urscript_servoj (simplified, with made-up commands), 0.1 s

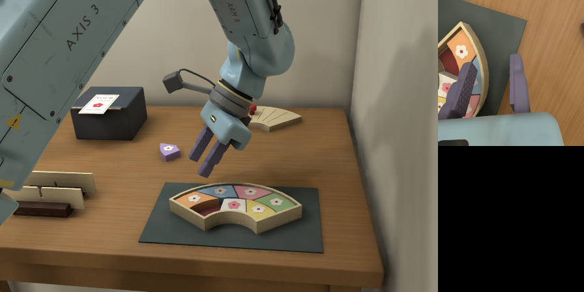R joints 32 46 11 94 -8 83 7, 515 -133 56, -27 52 -81, 89 46 1, 42. Torso joints 514. Camera -90 -276 403, 87 15 -47, 15 -99 -5
servoj([0.5593, 0.8060, 0.1955, 1.6326, -0.1470, 1.4418, 0.1266])
rq_move(107)
set_torso([0.514])

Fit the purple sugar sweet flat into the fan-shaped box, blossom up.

servoj([0.5470, 0.7670, 0.1677, 1.7023, 0.0914, 1.2308, 0.3839])
